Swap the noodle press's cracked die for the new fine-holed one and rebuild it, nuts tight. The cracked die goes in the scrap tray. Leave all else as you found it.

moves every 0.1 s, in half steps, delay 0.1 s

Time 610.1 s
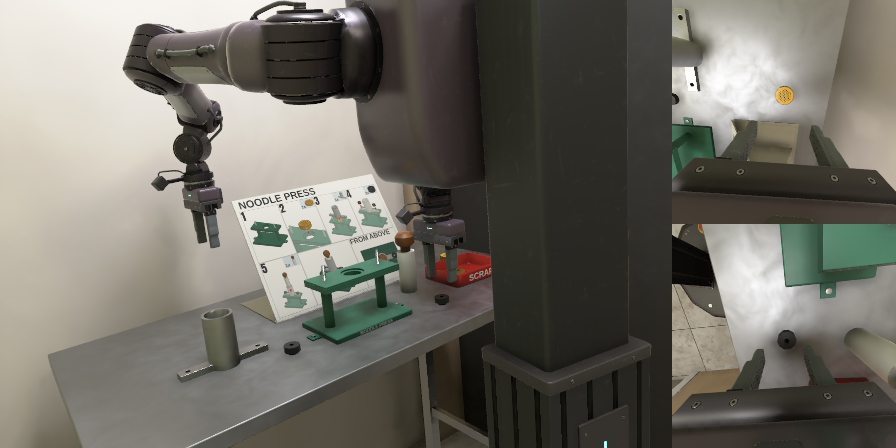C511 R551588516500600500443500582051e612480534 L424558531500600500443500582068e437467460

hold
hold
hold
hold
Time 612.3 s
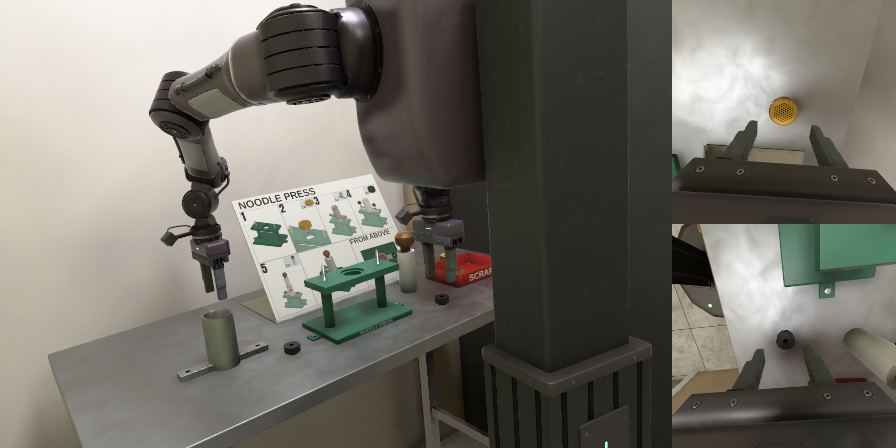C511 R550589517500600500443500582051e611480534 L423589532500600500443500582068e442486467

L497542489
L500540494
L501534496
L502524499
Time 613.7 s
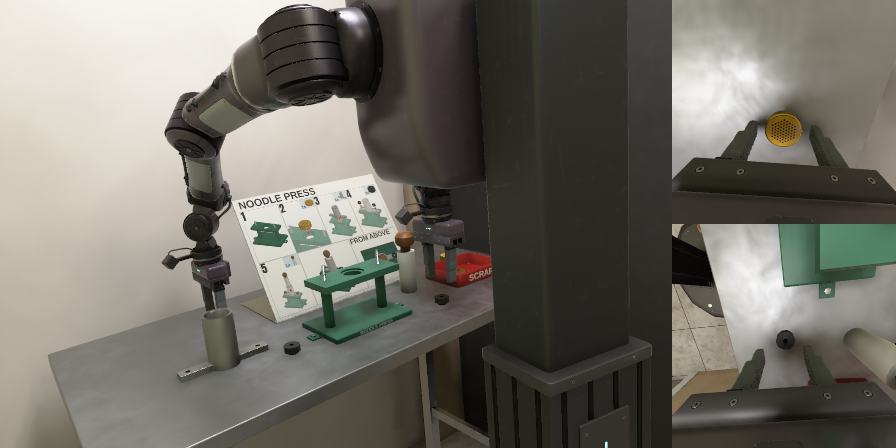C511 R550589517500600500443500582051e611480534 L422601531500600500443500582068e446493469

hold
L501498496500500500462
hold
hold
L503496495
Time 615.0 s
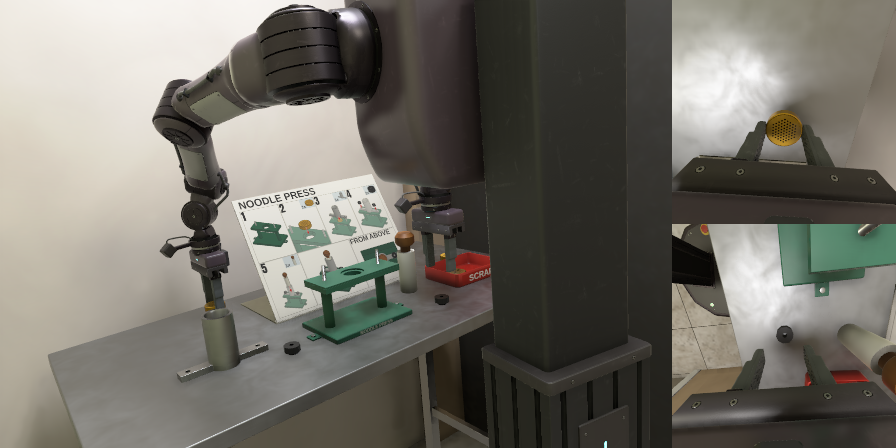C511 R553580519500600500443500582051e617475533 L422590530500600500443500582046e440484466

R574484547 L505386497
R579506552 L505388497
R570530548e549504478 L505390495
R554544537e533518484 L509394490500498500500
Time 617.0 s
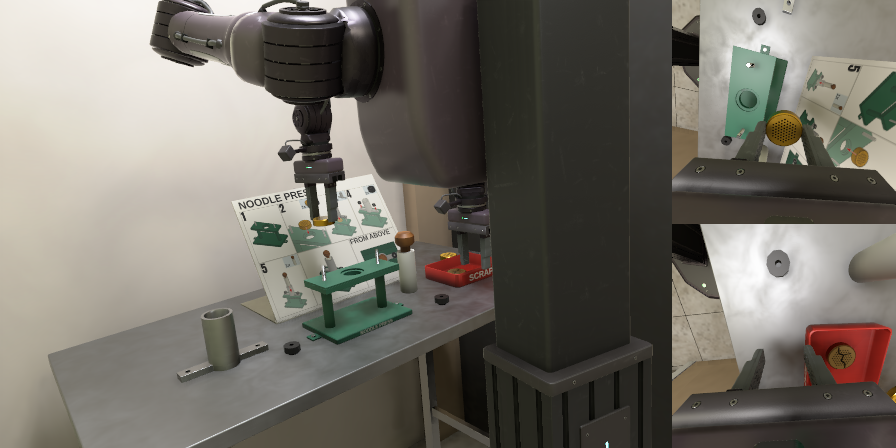C511 R573589533500600500443500582051e635479525 L497550522500600499430500572046e450455471

L602496528e581494553
L594500529502496499500e576508548
L551518534502482499500
L507532537500470500500
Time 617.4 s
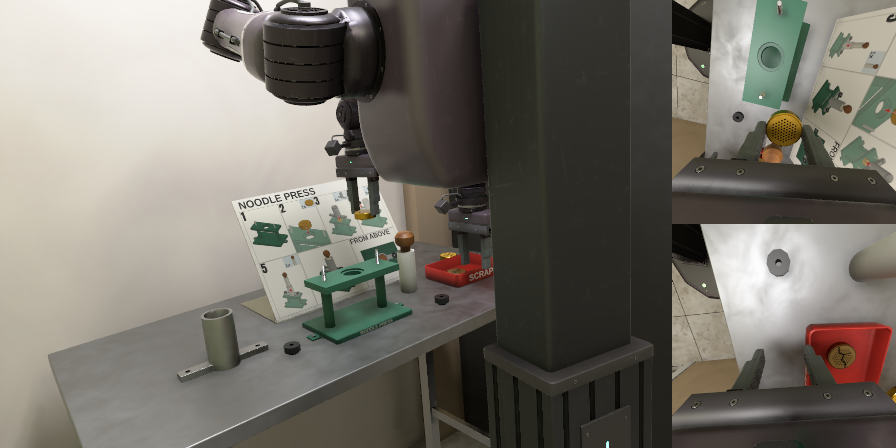C511 R574589533500600500443500582051e635479525 L516552530499600500426499568046e466456480

L490538522500478500500
L493536504
L497520497
hold
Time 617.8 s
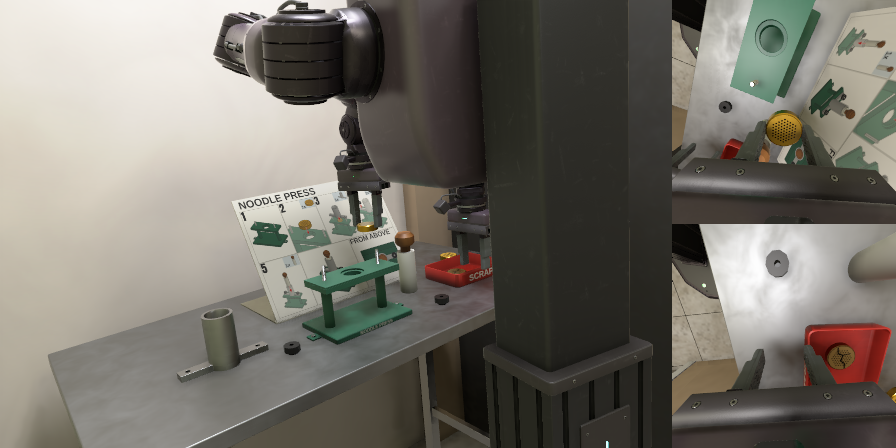C511 R573589533500600500443500582051e635479525 L514559533499600500420500560046e467462483

hold
hold
hold
L497498497
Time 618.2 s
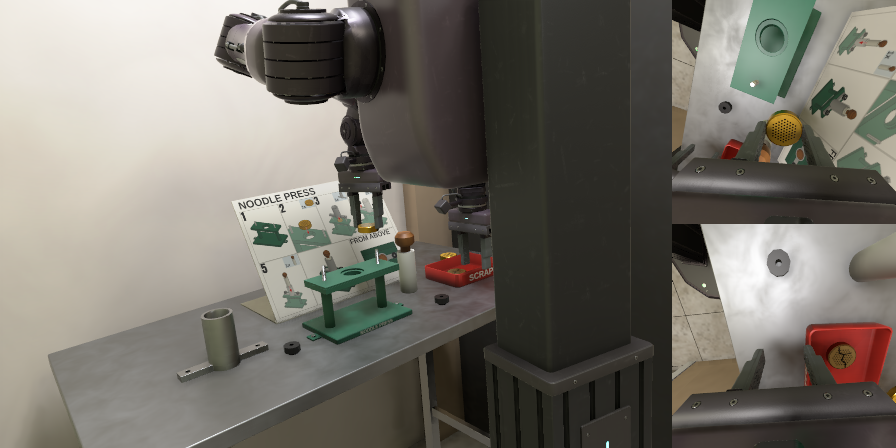C511 R574589533500600500443500582051e635479525 L515559533499600500420499560046e467462483

L495498497
L495498497
R499498498 L495498497
hold
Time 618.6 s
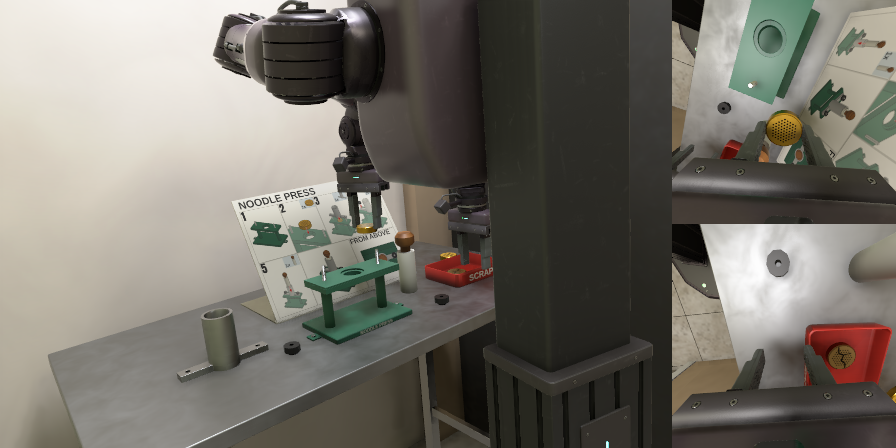C511 R573589533500600500443500582051e635479525 L514559533499600500420499560046e467462483

hold
hold
R499498496 B497500504
B488499517
B476497535
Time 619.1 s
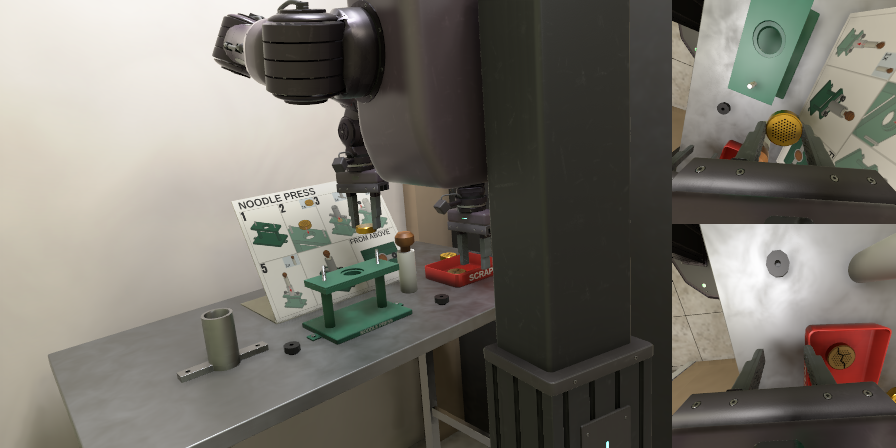C511 R573589533500600499442500582051e634479525 L513560532499600500420500559046e466462479

B466496549
B463496553
B467497548
B476498534
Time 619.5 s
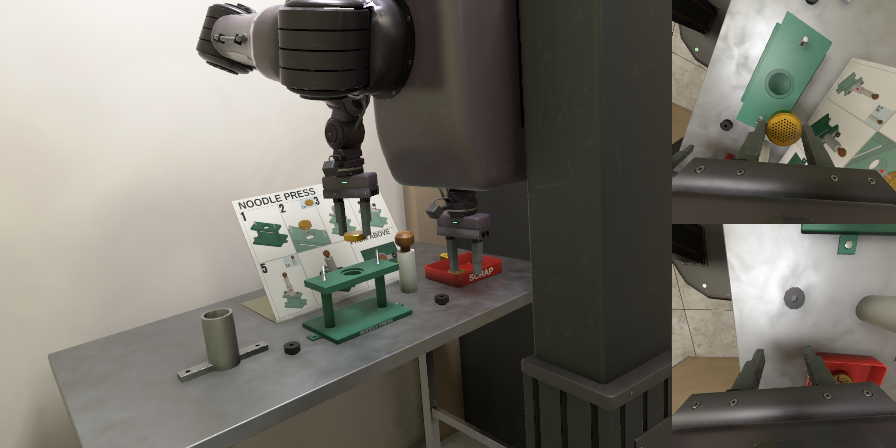C511 R564588520500600500431500572051e625479523 L505559511499600500412499547046e466461451

B489499515
hold
hold
hold
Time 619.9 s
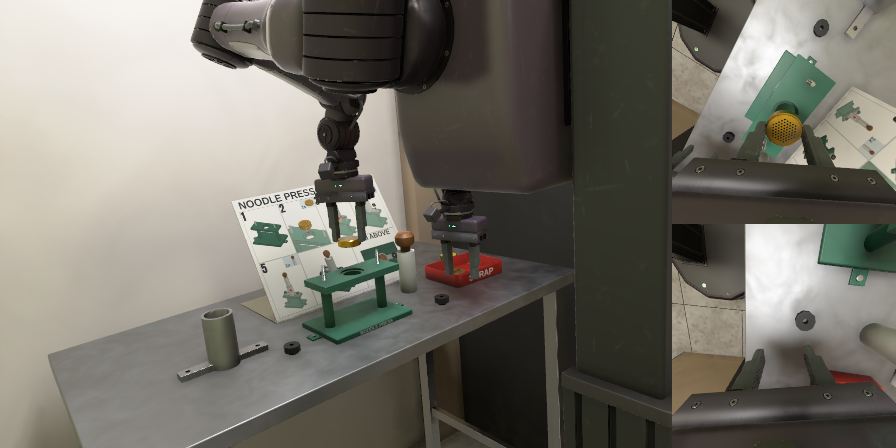C511 R562589518500600500428500569051e623479523 L503560506499600500410500543046e468462447

hold
hold
hold
R500500500
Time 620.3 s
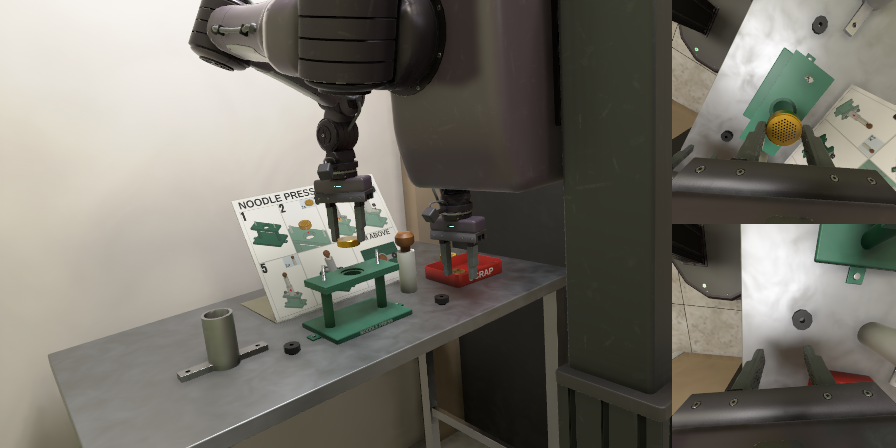C511 R561589517500600500428500569051e624479523 L503559506499600500410499543046e467461447

hold
hold
L499524496
L500548494501498498500
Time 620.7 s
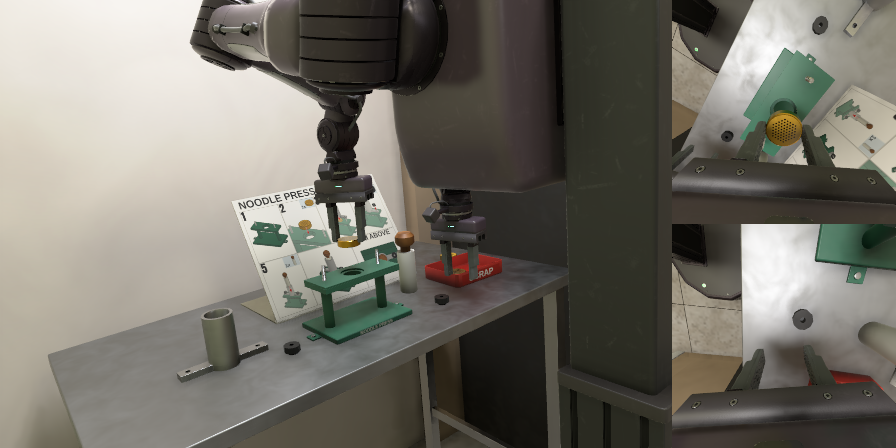C511 R561589518500600500428500569051e624479523 L503560506499600500410499543046e467463447

L502548494
L499536496
L499520496
hold
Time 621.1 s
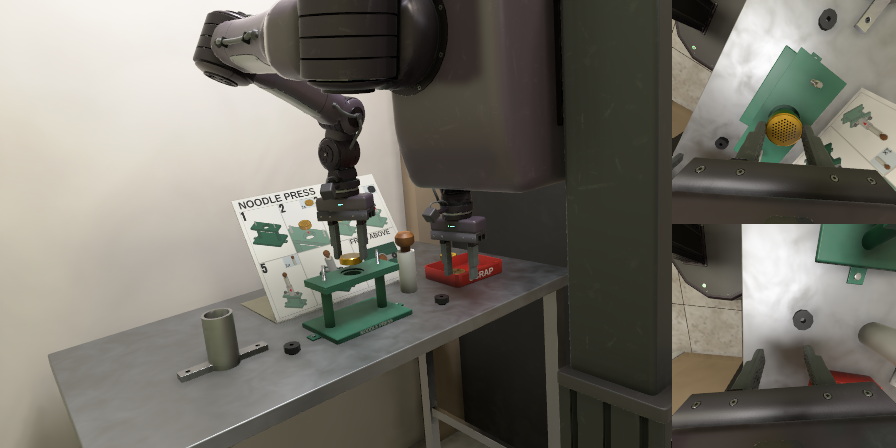C511 R561589518500600500428500569051e624479523 L503570506500600500409500542046e467469448

hold
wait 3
L501496498
hold
hold
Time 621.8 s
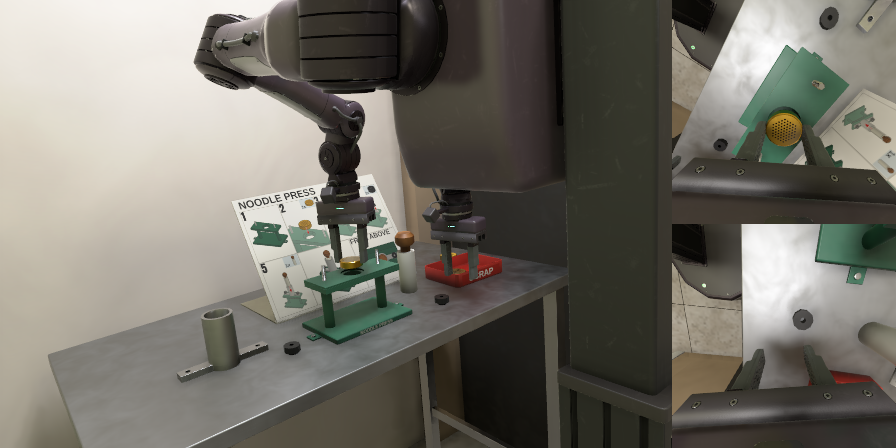C511 R561589518500600500428500569051e624479523 L503570506500600500409500542046e467468449

hold
L501500496
L501504496
L501508496
L501510498502500501500
L501510498
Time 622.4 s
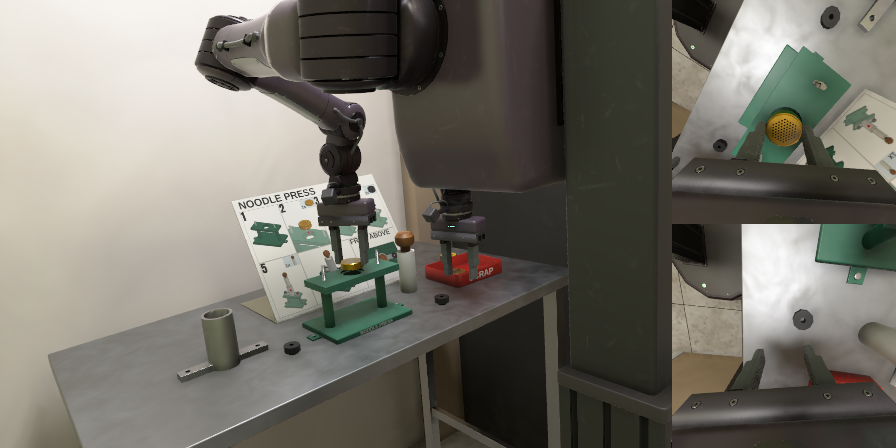C511 R561589518500600500428500569051e624479523 L503572506500600500409500542046e468470449

L501508496
L499508496
L499508496
hold
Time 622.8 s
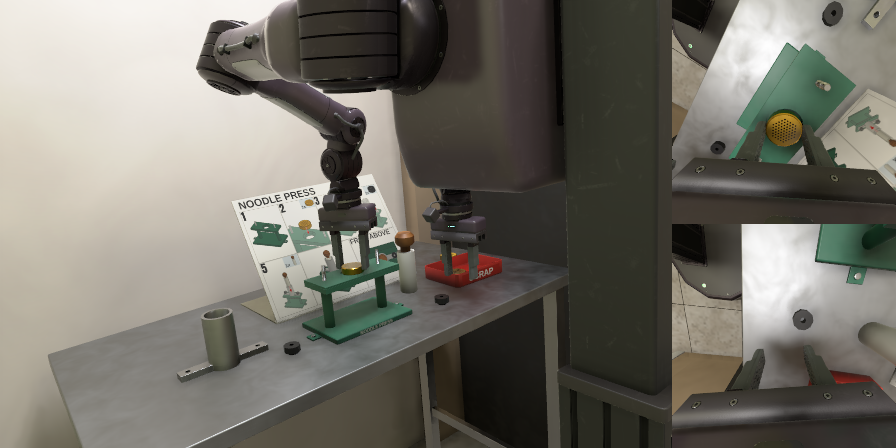C511 R561589518500600500428500569051e624479523 L503574506500600501409500542046e468471449

hold
L501498496500500500521
L501500496
hold
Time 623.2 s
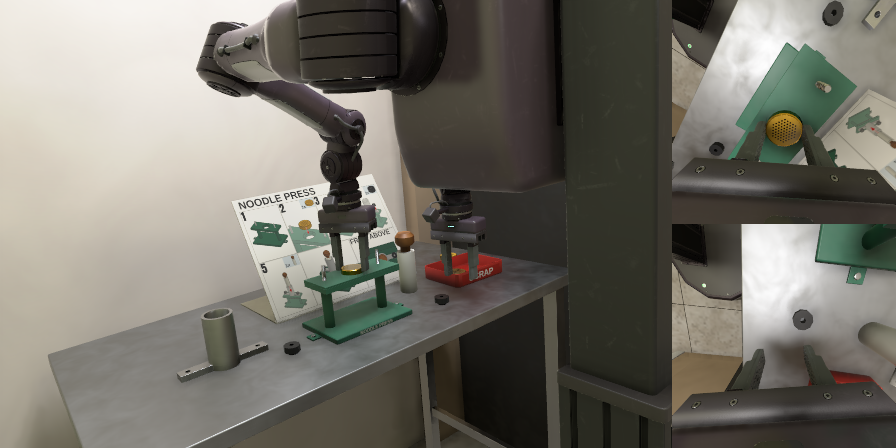C511 R561589518500600500428500569051e624479523 L503575506500600501409500542046e468471449

hold
hold
hold
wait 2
R501472498 L491470494500502500500
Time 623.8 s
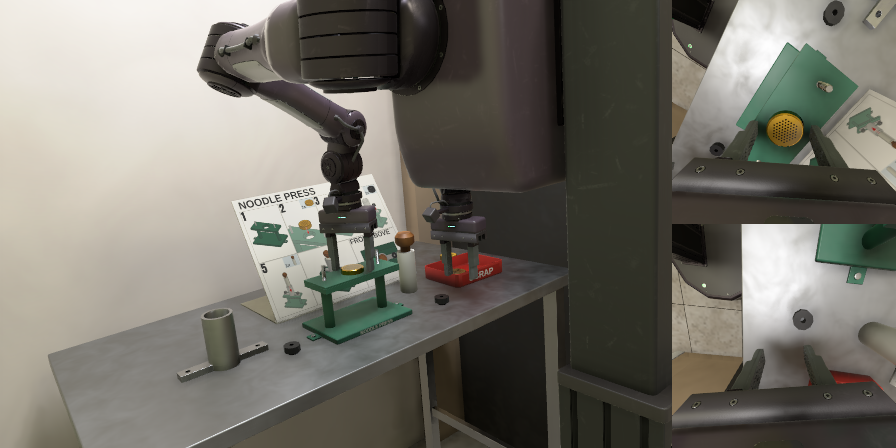C511 R561589518500600500428500569051e624479523 L503575506500600500409500542067e468471449

R497446497500502500500 L481444487500504500500e484460483
R472446495500514500500 L454442471500510500500
R448464494500526500500 L425452455500518500514
R445506496501524498500 L408464448500522500500
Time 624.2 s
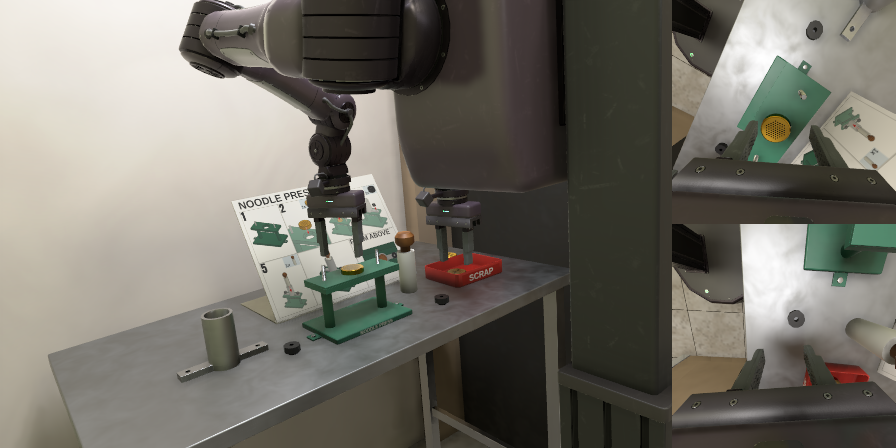C511 R556579517499600500436500576051e621476523 L494563500500600501413499550067e459462441

R457544497501516498500 L404476447500524500500e450470439
R478550498500510500500 L407488446500526500500e457476439
R494536498 L411494447500526500500e460484440
R501518496 L411500445499526502500e464492441
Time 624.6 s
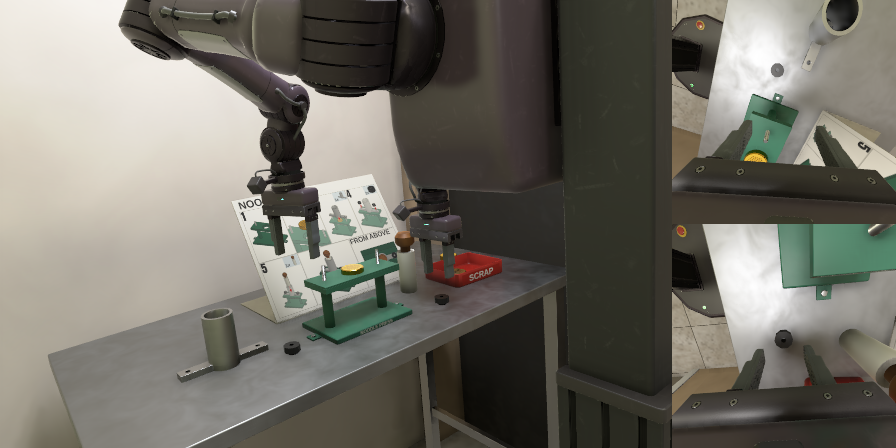C511 R550589517500600500442501582051e613481525 L470560487500600501426500567081e448457426

L409504446499524502500e464506441
L407516446500522500500e464524441
L408526448500520500500e466538443
L414532452500516500500e474536451
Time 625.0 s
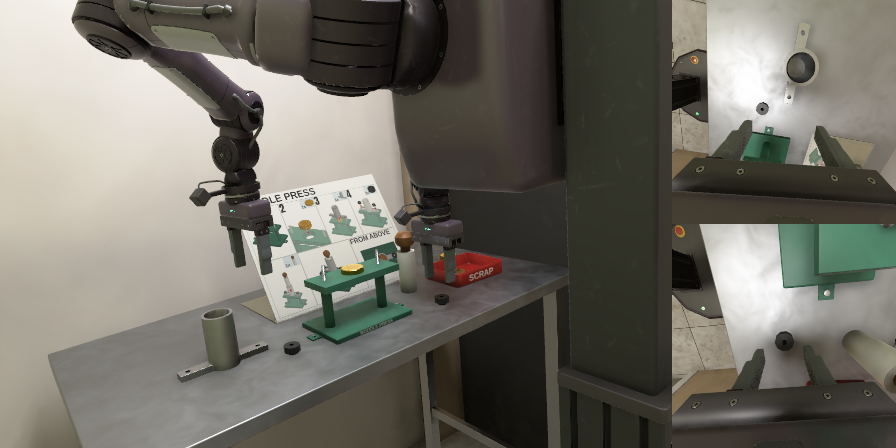C511 R550589517500600500442500582051e613481525 L452564477500600501437499578081e440461411

L426532459500512500500
L453530473499506502500e490526483
L479528486499504502500e493528494
L493516494e498520506
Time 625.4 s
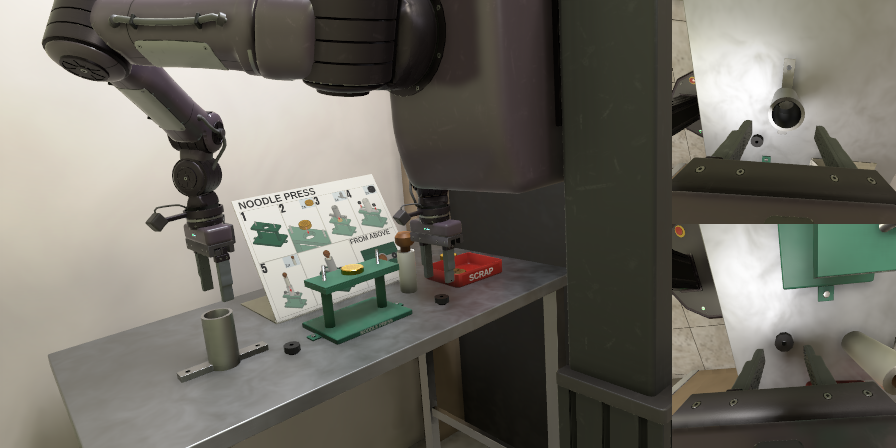C511 R549589517500600500442500582051e613481525 L440571471500600501442500582081e437466405

L501504498e500508506
hold
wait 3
R502498499 L504498499
R504498499
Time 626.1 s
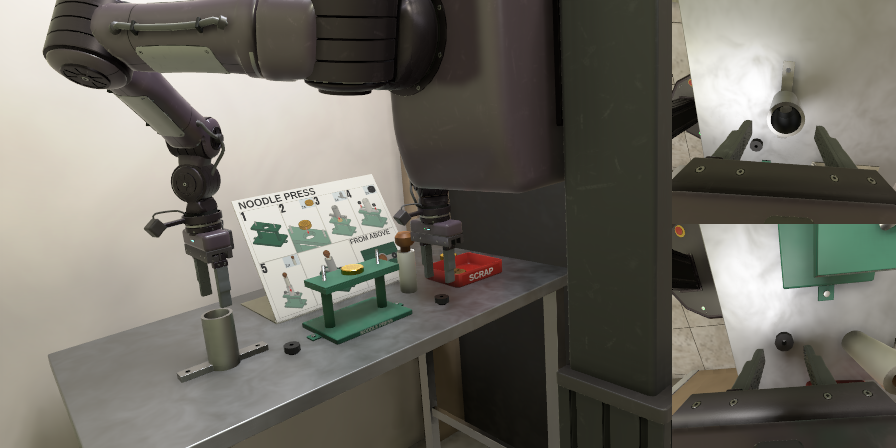C511 R550589517500600500442500582051e613481525 L440572471500600500442499582081e437467405

hold
hold
hold
L501526498
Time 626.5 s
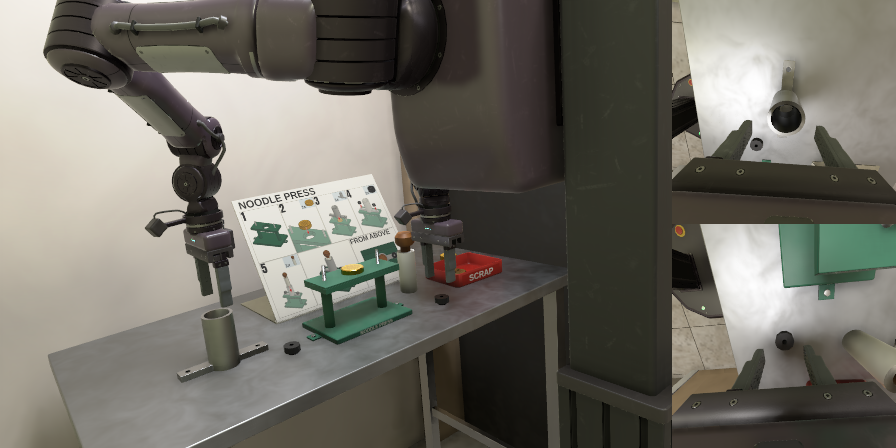C511 R550589517500600500442500582051e613481525 L440572471500600500442499582081e437467405

L498554499
L496564499
L496560499
L499550498
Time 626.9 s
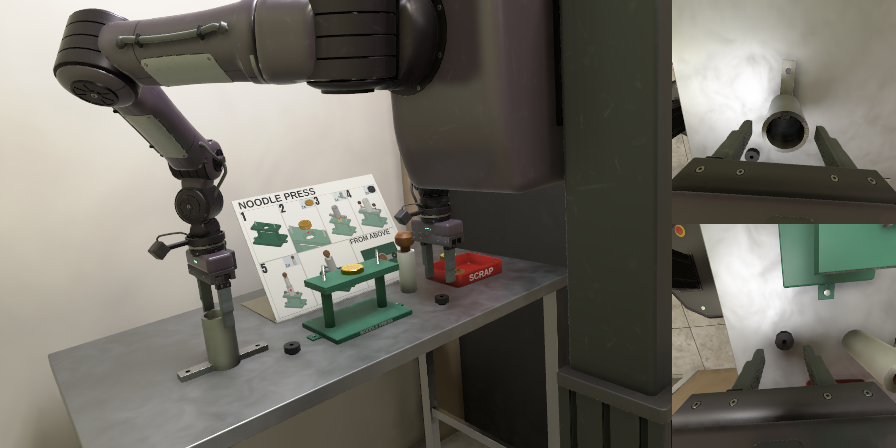C511 R550589517500600500442500582051e613481525 L439586471500600500442500582081e437474409

L501534498
L501516498
hold
hold
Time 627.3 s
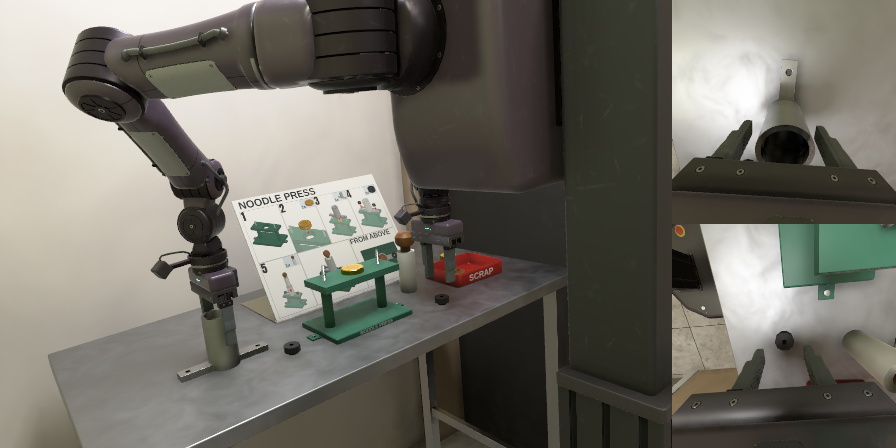C511 R550589517500600500442500582051e613481525 L439590471500600500442500582081e437477410

L501498498500500500460
L501498498500500500460
L502498499500500500460
hold
L501498498500500500471
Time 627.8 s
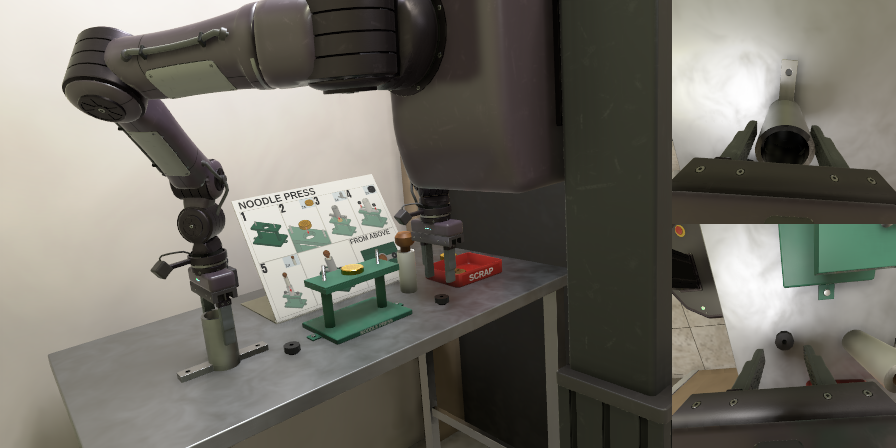C511 R550589517500600500442500582051e613481525 L439590471500600500442500582058e437477410

hold
hold
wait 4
L501472498
L502442499e498468491
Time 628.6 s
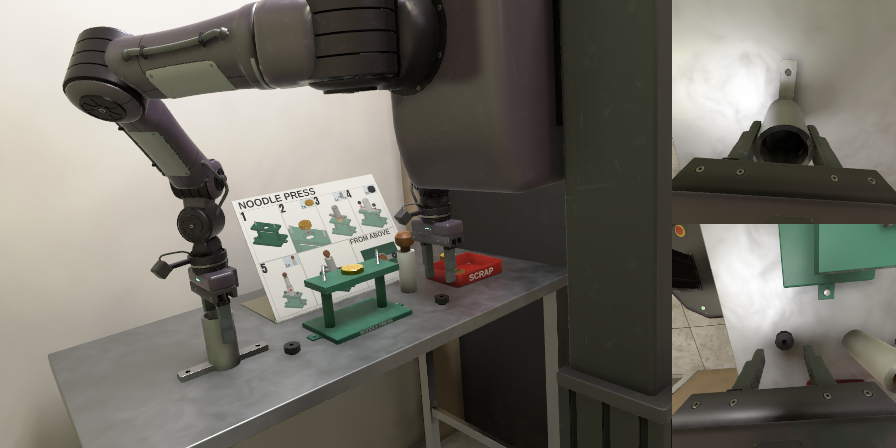C511 R550589517500600500442500582051e613481525 L439590471500600500442500582058e437476409

L507412504e499454487
L514394504e501452488
L524390511e504454493
L533398517500498500500e508456502
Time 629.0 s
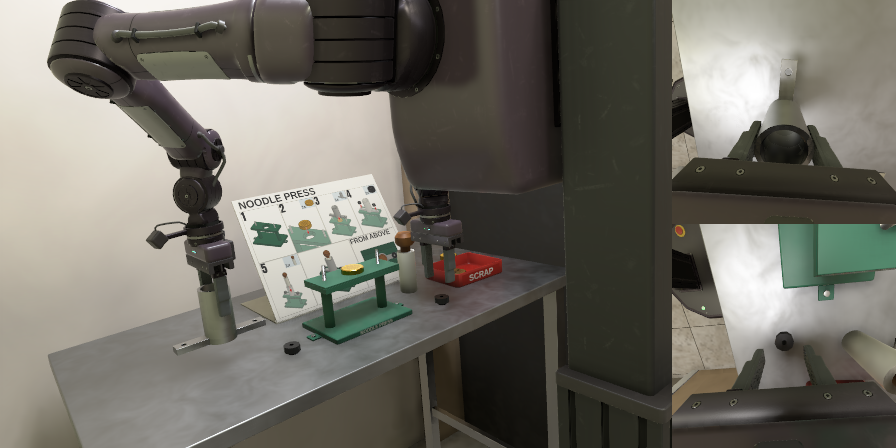C511 R550589517500600500442500582051e613481525 L441571472500600500442500582058e437466405

L542406522
L551412526
L564426532
L577444537e526466549
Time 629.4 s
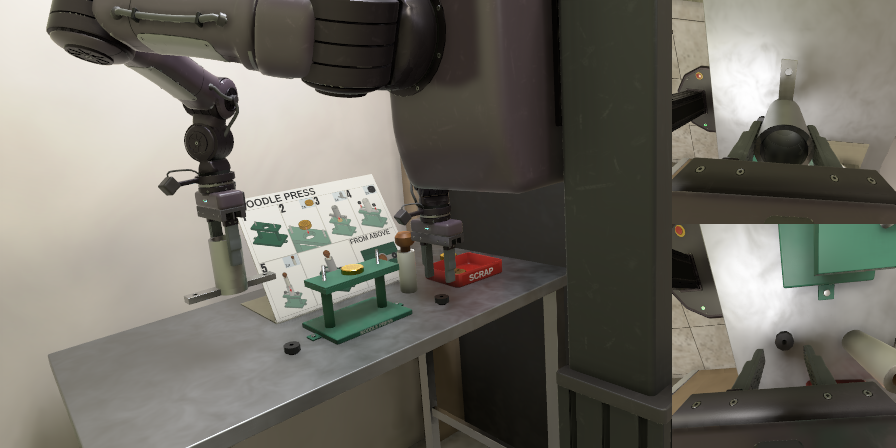C511 R550589517500600500442500582051e613481525 L450552477500600500441500581058e440458409

R502500499 L584466543e535464561
L587484546e538480568
L589492547e537498570
L589492545e541500569
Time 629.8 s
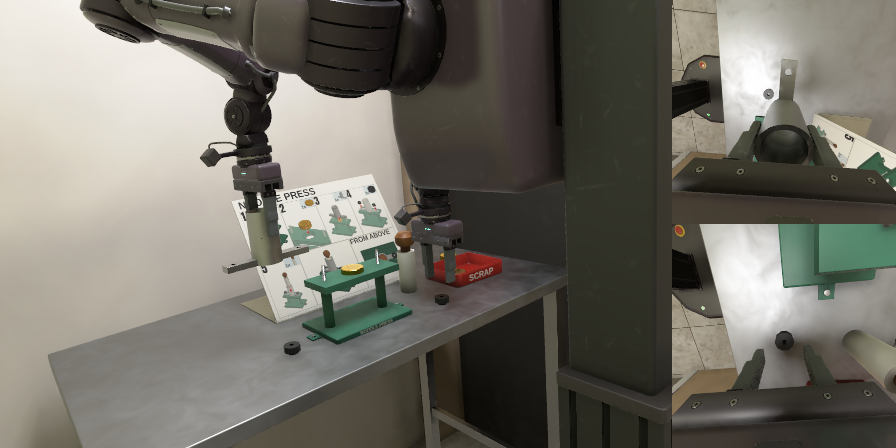C511 R550589517500600500442500582051e613481525 L469546487500600500441500581058e447453422

L589492545e546500568
L590492543e551500565
L587492544e563488565
L584492543e567488559
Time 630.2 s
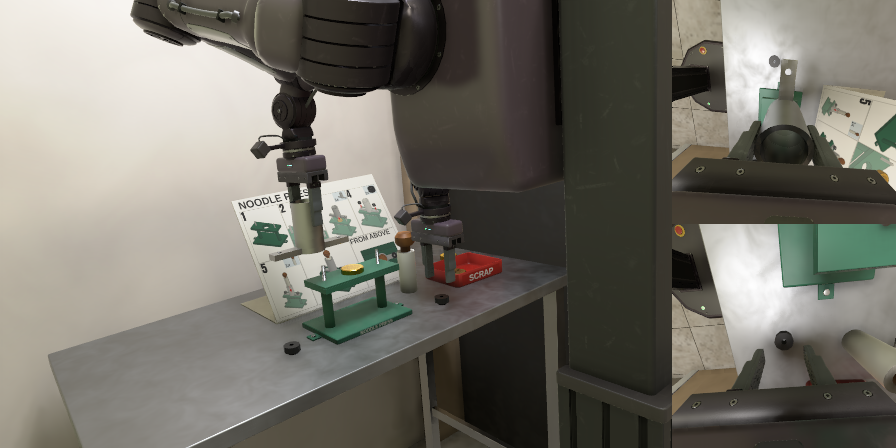C511 R550589517500600500442500582051e613481525 L489546498500600499441500581058e459452437

L569500535e553502548
L551514524e540514538
L526522511e524518525
L508524500e510518515
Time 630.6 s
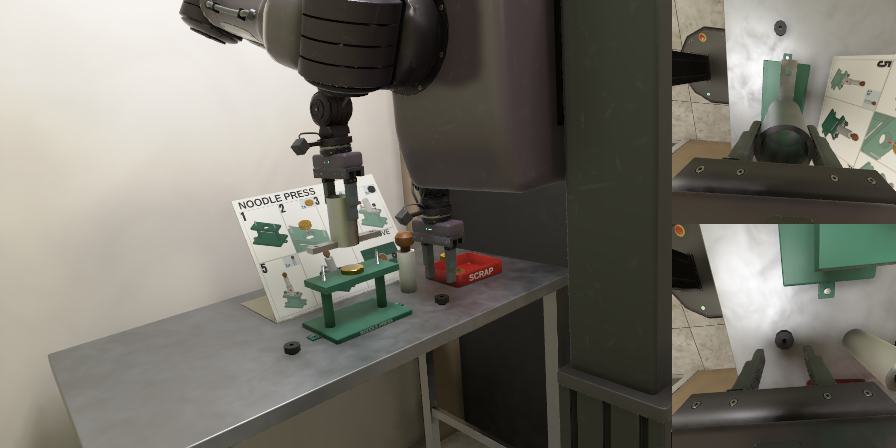C511 R550589518500600500442500582051e613481525 L503548506500600500442500581058e468454445

L499514496e504512507
Le501504502
hold
hold
